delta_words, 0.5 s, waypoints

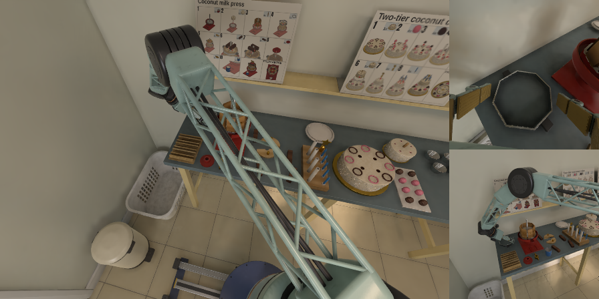R -130 819 873, 53 79 31, 50 0 -86, 171. Base. Camera 844, 0 81 59, 100 0 0

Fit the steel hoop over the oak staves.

R right 2 down 4 away 1 tipaway 1 close 36 B500500500
